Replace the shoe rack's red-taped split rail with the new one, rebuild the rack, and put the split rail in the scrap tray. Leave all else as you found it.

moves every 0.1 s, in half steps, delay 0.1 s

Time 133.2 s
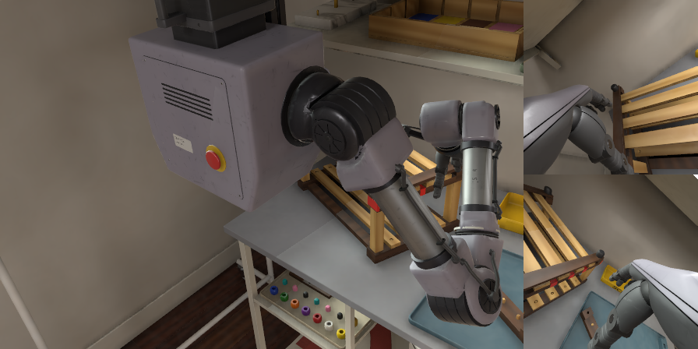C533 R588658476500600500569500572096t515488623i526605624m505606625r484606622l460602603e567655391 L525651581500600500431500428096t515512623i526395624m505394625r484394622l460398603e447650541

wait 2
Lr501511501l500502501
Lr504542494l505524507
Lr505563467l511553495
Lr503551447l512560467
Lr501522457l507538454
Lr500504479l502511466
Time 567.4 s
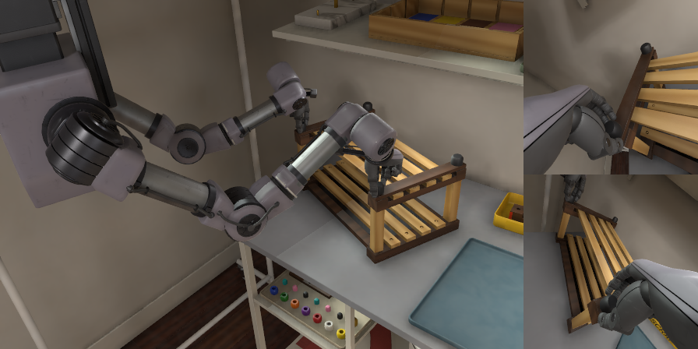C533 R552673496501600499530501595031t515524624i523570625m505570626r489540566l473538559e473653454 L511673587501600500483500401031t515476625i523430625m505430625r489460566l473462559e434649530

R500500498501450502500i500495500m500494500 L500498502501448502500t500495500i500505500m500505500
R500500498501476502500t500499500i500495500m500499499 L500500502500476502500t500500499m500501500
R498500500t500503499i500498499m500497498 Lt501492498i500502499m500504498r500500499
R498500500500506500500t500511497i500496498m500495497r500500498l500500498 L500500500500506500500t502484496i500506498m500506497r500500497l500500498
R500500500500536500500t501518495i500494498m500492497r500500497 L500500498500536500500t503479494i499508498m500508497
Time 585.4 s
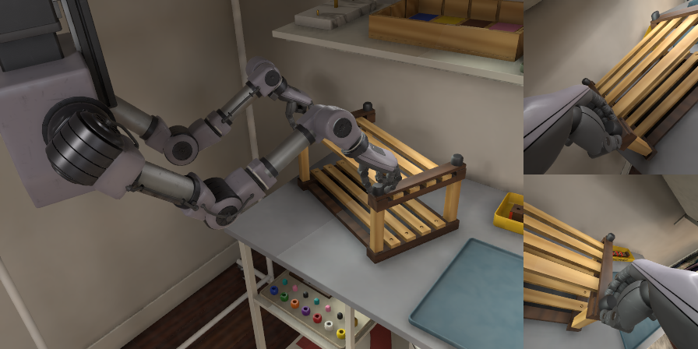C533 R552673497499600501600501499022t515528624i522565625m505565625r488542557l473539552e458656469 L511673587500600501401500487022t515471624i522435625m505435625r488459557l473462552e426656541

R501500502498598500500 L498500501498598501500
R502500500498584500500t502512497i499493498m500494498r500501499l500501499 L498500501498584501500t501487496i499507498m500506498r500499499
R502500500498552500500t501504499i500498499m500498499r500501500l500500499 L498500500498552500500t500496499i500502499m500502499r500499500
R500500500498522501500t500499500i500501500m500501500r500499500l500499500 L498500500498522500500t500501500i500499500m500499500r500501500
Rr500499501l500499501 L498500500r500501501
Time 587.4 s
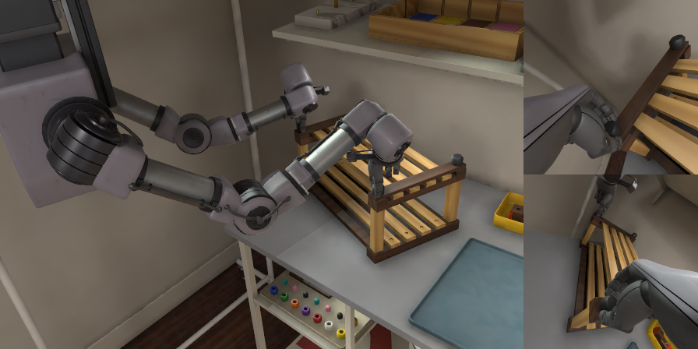C533 R552673496501600500503500600024t515527624i522566625m505567626r489540566l473537559e479647452 L512673587501600501510501401025t514473624i522434625m505433626r489460566l473462559e439643531

Rt500502499i500499499m500498499 Lt501497499i500502499m500503499
R500500500500506502500t500511498i500497499m500496498r500500498l500501499 L500500500500504502500t502489498i500504499m500505498r500500498l500500498
R500500500500536500500t501516496i500497499m500496498r500500497l500500497 L499502498500536502500t502485496i500504498m500507497r500500497
R500500502500570500500t500514497i500495499m500495498 L499500498500570500500t501488497i500504499m500505498l500500497
R497502503500596500500i500494499m500493498r500500497l500500498 L497500497500596500500t501488497i500505499m500507498r500500497
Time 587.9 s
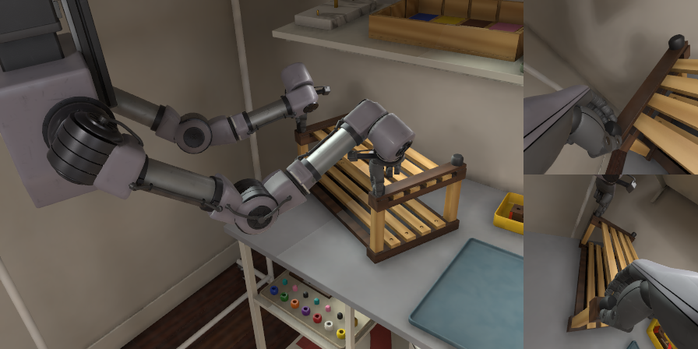C533 R552673496500600500516500599022t515529624i522565625m505566625r489540564l473538557e479647451 L512673587500600500497500400021t516471624i522436625m505434625r489460564l473462558e439643531

R500500502500606500500t502513496i499493498m500492497r500500497l500500498 L498500500500606500500t500488497i500506499m500508498r500500497l500500498
R500500502500614500500t503515496m500491497l500500498 L498500501502614500500t500486496i499507498m500509497l500500498
R502500500500614500500t503517495i499492498m500490496r500500497l500500498 L498500501502614500500t500484495i499508497r500500497l500500498
R502500500498616500500t503517495l500501498 L498500500500614500500l500499498
R501500502498616500500r500501497l500501498 L498500501498616500500t499484495i500507498r500499497l500499498
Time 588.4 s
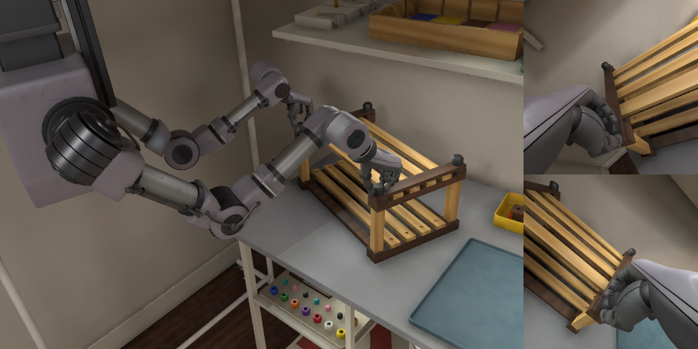C533 R552673497499600501591500541021t515529624i522564625m505566625r489540559l473538554e462657462 L511673587499600501416500446020t516471624i522437625m505434625r489460560l473462554e428655533

R501500502496614499500l500501498 L498500501498616500500l500499498
R501500502496612499500 L498500501500612500500
R502500500498600501500m500489496r500501499l500501499 L500500502498600500500r500499498l500499498
R500500498498582501500 L501498502498582500500
R499500496498550501500 L501498502498550500500
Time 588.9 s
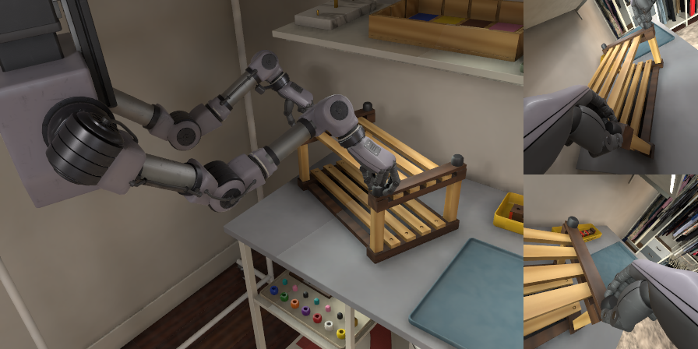C533 R553673497500600501585501448020t513530624i522563625m505568626r488542557l473539552e460649476 L510673587500600501408499540020t518471624i522437625m505436625r488458557l472461551e426652554

Lt494484495r500499499l500499500
R497500497t506516495m500487495r500501499l500501499 L500500502
R497500497498502501500
hold
Lt493484494i500506498
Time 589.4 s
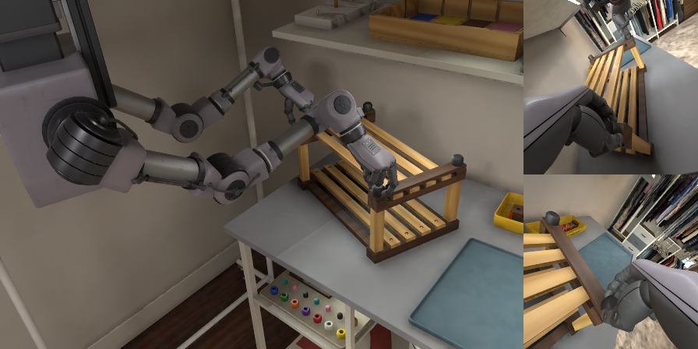C533 R553673497501600501577500436020t513530624i522563625m505568626r488543556l472540551e463645478 L510673587501600501415500553019t518471624i522437625m505436625r488457555l472460551e428648558

Rt505512497i500496499m500490497 Lt494488496i500505499m500505498
Rt502504499i500498499m500496499 Lt498496499i500502499m500502499
Rt499500500i500501500m500501500 Lt501500500i500499500m500499500
Rt499499500 Lt500501500
Ri500501500m500501500 Li500499500m500499500
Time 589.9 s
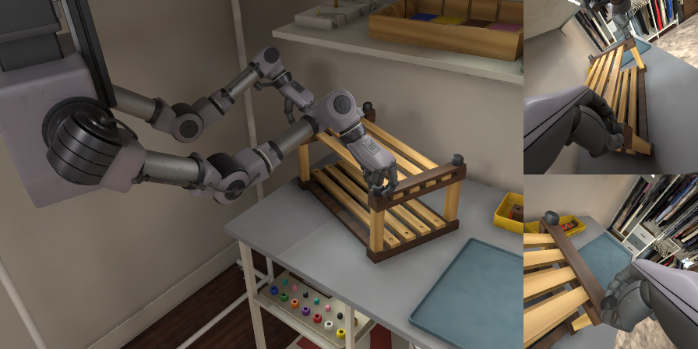C533 R553673497501600501577500436023t513529624i522564625m505569626r488543556l472540551e463645478 L510673587501600501415500553022t519472624i522436625m505434625r488457555l472460551e428648558

Rt500499500 Lt499501500i500499500m500499500
Rt500497500i500502500m500503500 Lt499502500i500497500m500497500
Rt501495500i501505500m500504499r500499503l500499503 Lt499503500i500496500m500497500
Ri501506500m500503499r500498506l501498505 L500500500t499503500i500497500
Rt501497500i500505500m500500499r500497507l501497506 Lm500498500r500500501
Rt501499500i500501500m500498500r500498506l500499505 Lt499501500i500499500r500502505l500501504
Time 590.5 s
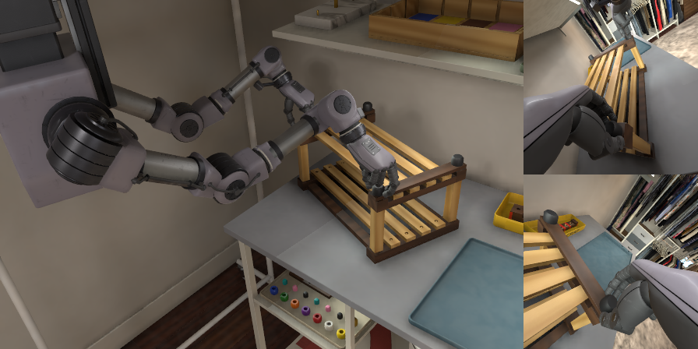C533 R553673497500600500576500435033t514524624i523570625m505573625r488542558l473539553e463645478 L510673587500600501415500553029t518476624i522431625m505431625r488457555l472460551e428648559

Rr500499504l500500504 Lt498501500i500498500r500501505l501503505
R500500500500494500500r500500503 L500500500500494500500r500501505l501502506
R500500500500468500500 L500500500500468500500t498501500r500501505l500501504
R498500500500440500500t500501500i500498500m500498500 L500502498500440500500t499499500m500501500r500502506l500500504
R497500497500424500500t500505500i500495500m500495500 L501502496500424500500t499495500i500504500m500505500r500501504l500500502
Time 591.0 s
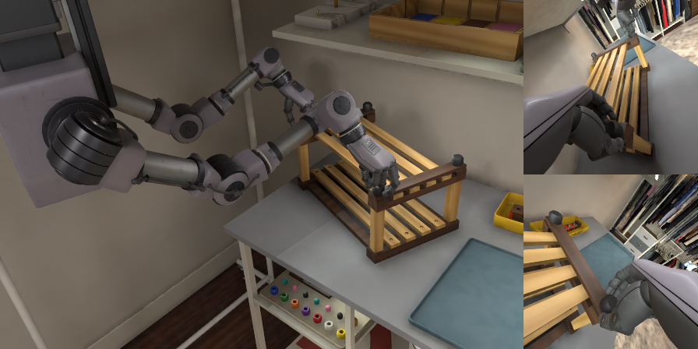C533 R553673497500600500582500443033t515523624i523571625m505571625r489540565l473538559e461647477 L511673587500600501411500545032t516477624i523429625m505430625r489459562l473462557e427649557

R498500500500428500500t500508500i499492500m500495500 L501500496500428498500t499492500i499507500
R500500500500454498500t500504500i500495500m500495500 L502498499500454498500t500496500i499509500m500505500
R500500500t500499500i500499500m500495500 Lt500502500i500503500m500499500
R500500502500496500500t501507498i500495498m500496498 Lt502495499i500500499m500503499
R500500500500506500500t502517495i499491497m500493497r500500497l500500497 L500500500500504500500t502484496i500503499m500506498r500500498l500500498
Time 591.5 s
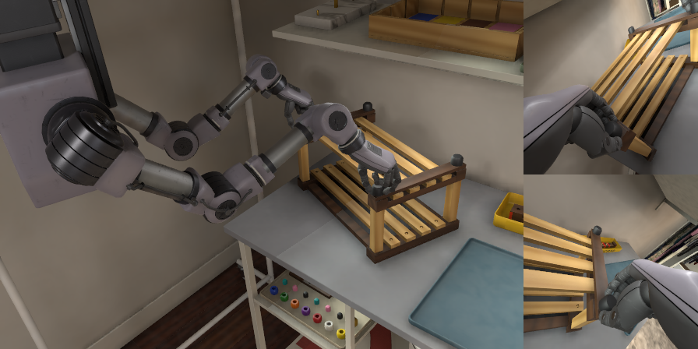C533 R552673497500600500599500487025t515526625i522566626m505566626r489540566l473538559e457654472 L511673587501600500400501499025t514475625i522435625m505434625r489460566l473462559e425656547

R500500500500532500500t502518495 L498500500500532500500t502480495i500505498m500508497r500500497
R501500502500562502500r500500497 L500500502500562500500t502483495i500506498l500500497
R501500502500576502500t503517495i499491498m500492497r500500497l500500498 L499500504500574500500i499508498m500508497r500500497
R500498498500572500500t505519495i499491498m500490496l500500498 L500498502500572500500t499483495i499509498m500509497r500500497l500500498
R499498496498546500500t504519494i499491497m500488495r500500497l500500498 L500498500500546500500t497481494i499509498m500510496l500500498
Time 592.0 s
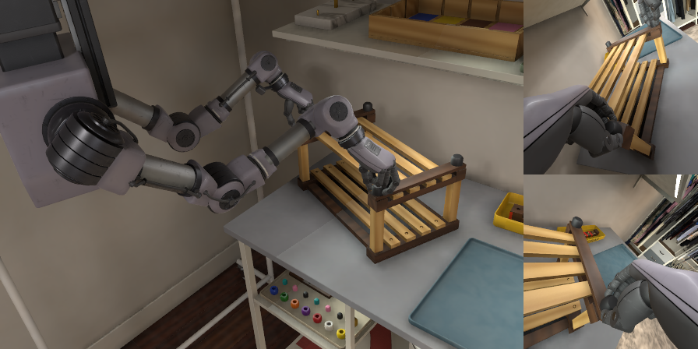C533 R553673497499600500588501452021t513530624i522564625m505567625r489540562l473538556e460649476 L510674587500600500406500535021t518471624i522435624m505435625r489460563l473462556e426652555

Rt505521493i499491497m500486494r500501497l500501498 L501498502500518500500t496479493m500511496r500500497l500500498
R499500498500504500500m500485494l500501498 Ll500499498
Rr500501498l500501498 Li499509497r500499497l500499498
Ri499492498r500501498l500501498 Lt494479493l500499498
Rt505516495i500494498m500489496 Lt495484495i500507498m500508497
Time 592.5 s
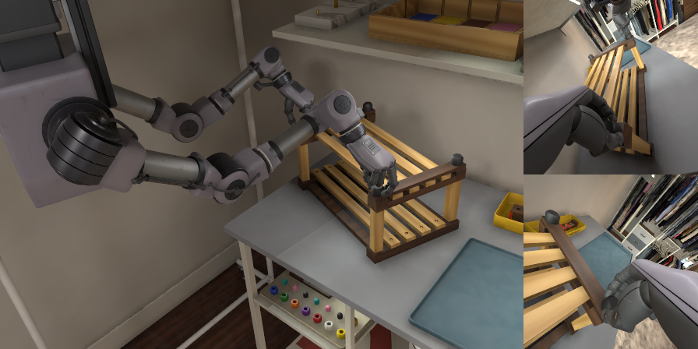C533 R553673497500600500577500436020t513530624i522562625m505567626r488541558l473539553e463645478 L510673587500600500415500553019t519470624i522436625m505436625r489460558l473461553e428648559

Rt502505499i500498500m500496499r500500501l500500501 Lt498494498i500502499m500503499r500501501l500500501
Rt500499500i500501500m500501500 Lt501500500i500499500m500499500
Lt500501500
R499500498 Li500499500m500499500
Rt500499500i500500499m500501500 Lt499500500i500499500m500499500
Rt500497500i500502500m500503500 Lt499502500i500497500m500497500
Rt500496500i500504500m500504500 Lt499503500i500496500m500496500
Ri500503500m500503500 Lt499503499i500497500m500497500
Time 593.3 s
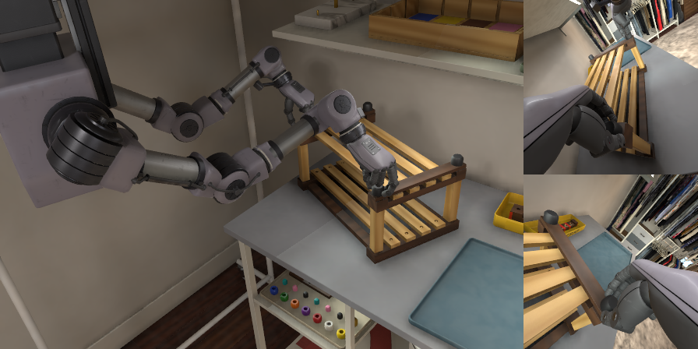C533 R553673497500600500576500435026t513527624i522566625m505570626r488541558l472539553e463645478 L510673587500600501415500553024t520473624i522434625m505433625r489460558l473461554e428648559

Rm500500499 Li500499500
Rm500499500 Lt498501500i500499500r500500504l500501503
Ri500499500 Lt497501500m500499500r500500505l500501504
R500500500500494500500m500499500 L500500498500496500500t497501501i500499501r500500505l500501504
R500500500500468500500 L500500498500468500500r500500504l500500503
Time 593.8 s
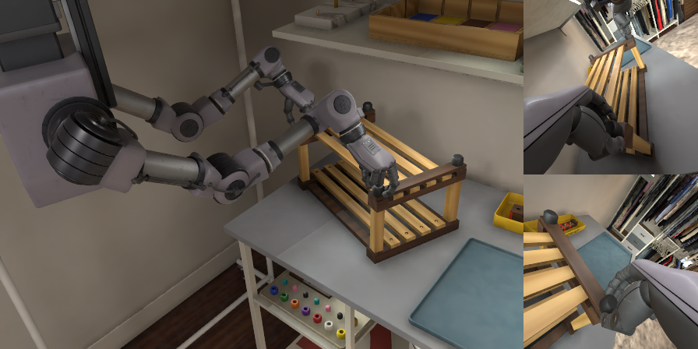C533 R553673497500600500576500435031t513524624i522569625m505572626r488541558l472539553e463645478 L510673587500600501415500553031t518476624i523431625m505430625r489460562l473462556e428648559

R498502500500440500500t502501500m500497499r500499508l500498507 L500502498500440500500t498500500m500501500r500500503l500500502
R497502497500426500500t502504501i500497501m500494500 L499502498500426500500t499496500i500504500m500505500
R498500500500428500500l500499505 L500500498500428500500t499495500i499506500m500508500
R500498500500454500500t501504500i500495500m500495500r500500502 L502498499500454498500i499506500m500505500
Rt501500500i500499500m500494500 Lt500501500i499506500m500499500
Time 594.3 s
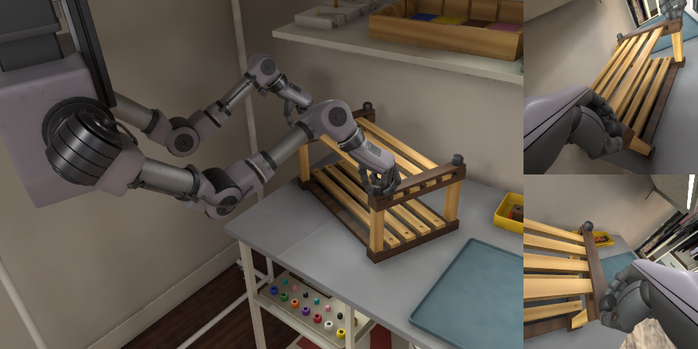C533 R552673497500600500598500480025t514526625i522567626m505567626r489540566l473537560e458653473 L510673587500600500400500506026t515474624i522433626m505433625r489460566l473462559e425655549

Rt501509497i499493498m500496498r500500499l500500499 L500500502500498500500t502491498i500504499m500503499r500500499l500500499
R500500502500506500500t502519495i499489497m500493497r500500497l500500497 L500500502500504500500t503482495i499507497m500508497r500500497l500500497
R500500500500532500500 L500500502500532500500t502485496i500505498m500507498
R501498502500560500500m500493497r500500497 L500500502502562500500t502484496i499507498r500500497
R501498502500576500500t503518495i499489497m500492497r500500497l500500498 L500498502501576502500i499508497m500507497r500500497l500500498
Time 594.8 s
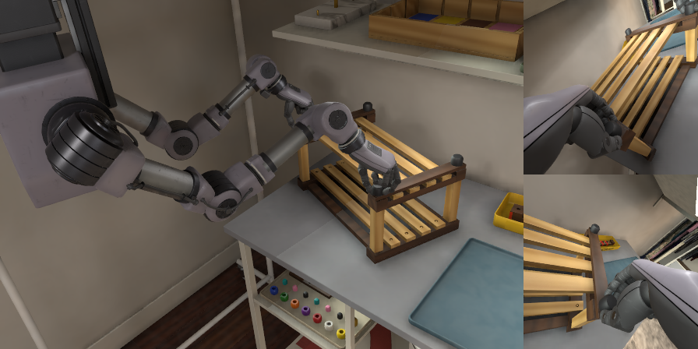C533 R552673497500600500598500478022t514529624i522565626m505565625r489540564l473538557e458653473 L511673587501600500400501508022t515472624i522435625m505435625r489460564l473462557e425655549

R502500499500572500500t506521494m500490496l500500498 L498498500500572500500t499482495i499510497m500507497l500500498
R501500496498546500500t504516495i499491497r500500497l500500498 L500498502498546500500t499481494i499510497m500509496r500500497l500500498
Rt505518494m500487495l500500498 Lt498479492m500510496r500499497l500499498
Rt506521493i499491497m500486494r500501497l500501498 Li499510497l500499498
Rt507522492m500485494r500501497l500501498 Lt496480493r500499498l500499498
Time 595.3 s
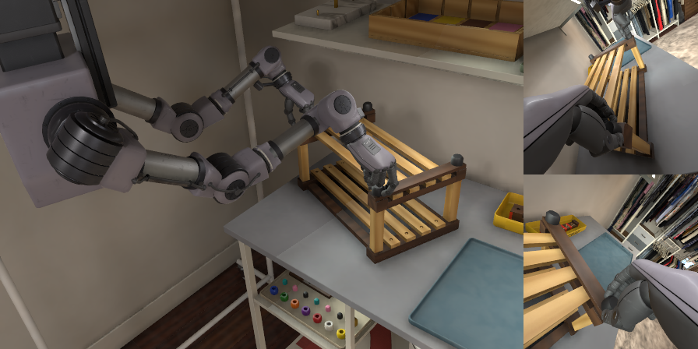C533 R553673497500600500577500436020t512530624i522562625m505567626r489540560l473538554e463645478 L510673587500600500415500553019t519470624i522437625m505436625r489460559l473462554e428648559

Rt505517495i499493498m500489496r500500498 Lt496485495i499508497m500507497
Rt502506499i500498499m500496499r500499501l500499500 Lt499495499i500503499m500502499r500501500l500500501
Rt500499500i500501500m500501500r500499502l500499501 Lt501500500i500499500m500499500r500501501
Lt500501500
Rt500499500i500501500m500501500l500500501 Li500499500m500499500
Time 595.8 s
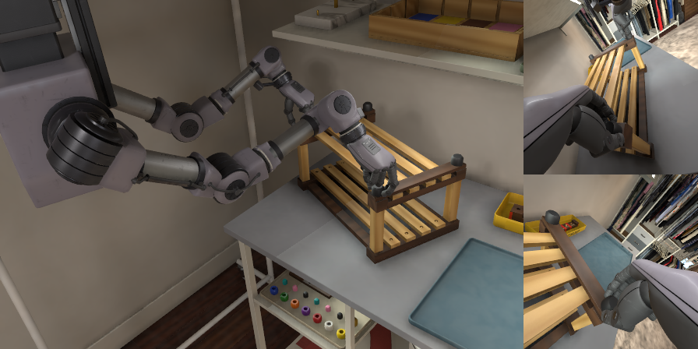C533 R553673497500600500577500436023t512528624i522564625m505569626r489540559l473538553e463645478 L510673587500600500415500553022t520472624i522435625m505435625r489460558l473461553e428648559

Lt499500500i500499500m500499500
Rt500497500i500502500m500503500 Lt499502500i500497500m500497500
Rt501493500i501508500m500506500r500500502l500500502 Lt499503500i500496500m500497500
R498500500t502494500i501509499m500505499r500500505l500500504 Li500497500
Rt502496500m500502499r500500505l500500504 Li500498500r500500501
Ri500501500m500498500r500500504l500500503 Lt498501500i500499500m500499500r500500504l500501503
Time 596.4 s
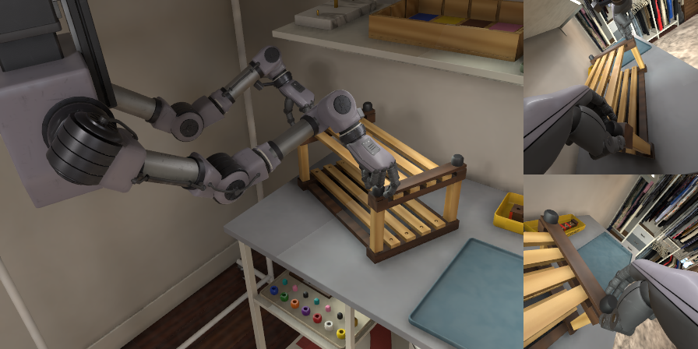C533 R553673497500600500577500436037t513522624i523573625m505575625r489540562l473538557e463645478 L510673587500600500415500553029t519475624i522431625m505431625r489460558l473461554e428647559

Rt501500500m500498500r500500503l500500502 Lt497501500i500499500m500499500r500500505l500501504
Lt497501500i500499500m500499500r500500505l500501504
Lt498501500r500500504l500500503
L500500500500496500500m500499500l500500502
L500500498500468500500
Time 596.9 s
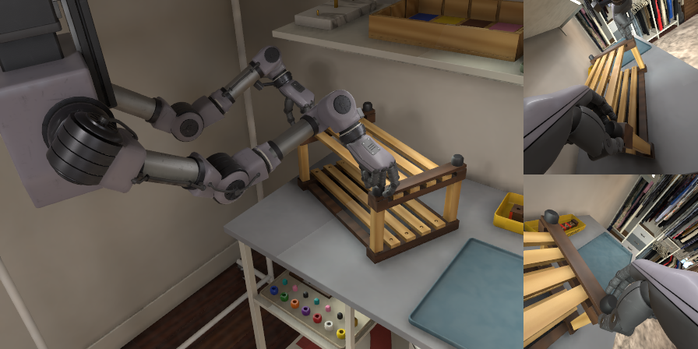C533 R553673497500600500577500436036t515521624i523573625m505573625r489540566l473538559e463645478 L510673587500600500415500553032t516476624i523430625m505430625r489460565l473462559e428647559

L500502498500440500500t499499500i500501500m500501500
L500502498500426500500t499495500i500504500m500505500
L500500498500426498500t500492500i499508500m500508500
L502498499500454498500t500496500i500504500m500504500
L500500500500484500500t500502500m500499500
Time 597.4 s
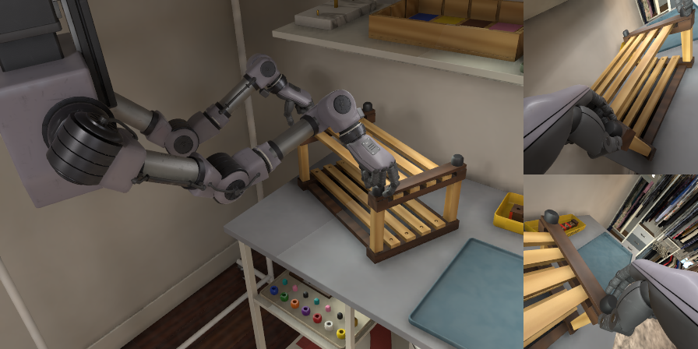C533 R553673497500600500577500436036t515521624i523573625m505573625r489540566l473538559e463645478 L511673587501600500400501501024t514473624i522434625m505434625r489460566l473462559e425655549

Lt502491498i500503499m500503499r500500499l500500499
L500500500502506500500t503481495i499507498m500508497r500500497l500500497
L500500500502532500500t503478493i499509497m500510496
L500500500500560500500r500500497
L500500502500576500500t501480494i499511497m500509497r500500497l500500498
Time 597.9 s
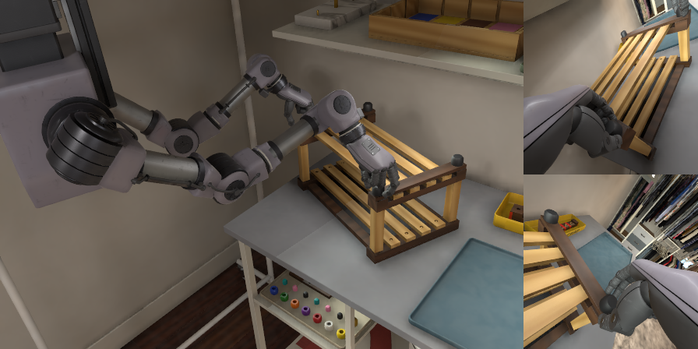C533 R553673497500600500577500436036t515521624i523573625m505573625r489540566l473538559e463645478 L510673587500600501401500514021t516471624i522434625m505435625r489460563l473462557e425655549

L500500500500574500500t499478493i499513497m500510497l500500498
L498498500500548500500i499514496r500500497l500500498
Lt497478492m500510496r500499497l500499498
Ll500499498
hold
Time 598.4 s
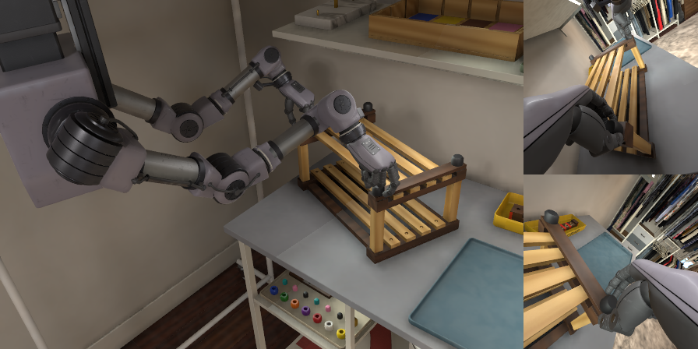C533 R553673497500600500577500436036t515521624i523573625m505573625r489540566l473538559e463645478 L510673587501600501415501553020t519470624i522434625m505436625r488459558l473462554e428648559

Lt497484495i499510497m500508497r500499499l500500499
Lt499495499i500504499m500503499r500501500
Lt500501500i500499500m500499500r500501501l500500501
hold
Li500499500
Lt500500499i500499500m500500499
Lt500502500i500497500m500498500
Lt500504500i500496500m500496500
Li500497500
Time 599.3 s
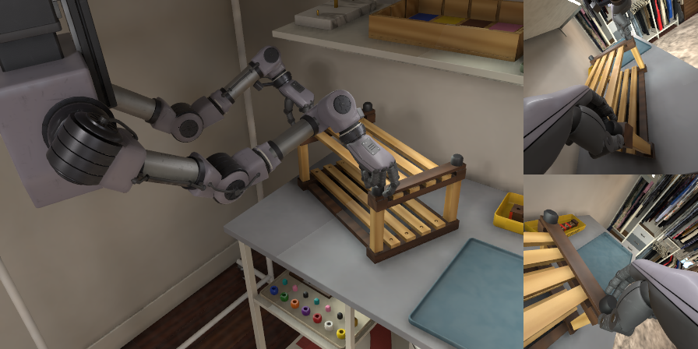C533 R553673497500600500577500436036t515521624i523573625m505573625r489540566l473538559e463645478 L510673587501600501415500553026t518473624i522432625m505433625r489460559l473461554e428648559

Lt499502500i500499500r500500502l500501502
Lt498501500r500500505l500501504
Lt497501500r500500505l500501504
L502500500500496500500r500500505l500500503
L502502500500468500500l500500502
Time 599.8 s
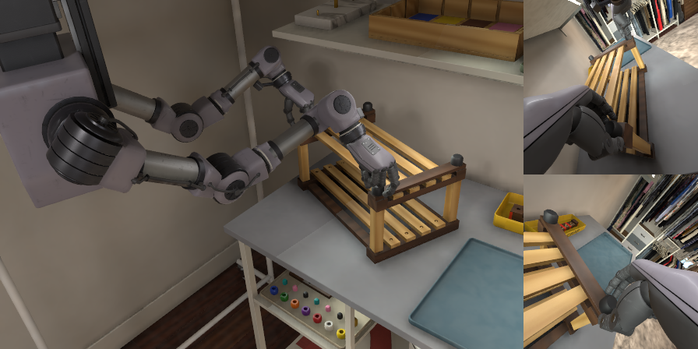C533 R553673497500600500577500436036t515521624i523573625m505573625r489540566l473538559e463645478 L510673587501600501415500553032t517476624i523429625m505429625r489460563l473462557e428648559

L500502498500440500500t499499500i500502500m500502500r500500502l500500502
L499502496500426500500t500495500i500505500m500505500
L502498499500428500500t500492500i500505500m500505500
L502498500500454500500t500496500i499505500m500505500
L500498500500484500500t500502500i499505500m500506500
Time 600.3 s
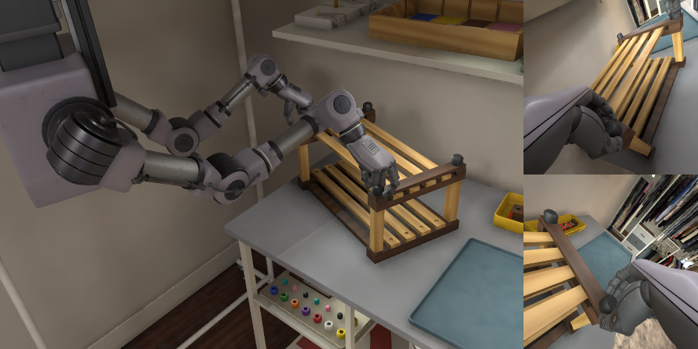C533 R553673497500600500577500436036t515521624i523573625m505573625r489540566l473538559e463645478 L510673587500600500400500506026t515474624i522433625m505433626r489460566l473462560e425655549

Lt500495499i500502499m500503499
L500500500500504500500t501485496i500505498m500506497r500500498l500500498
L500502500500532500500t502477493i499508497m500509495r500500497
L500500502502562500500t502481494i499507498m500508496l500500497
L500498502502576500500t501481494i499508497m500509496r500500497
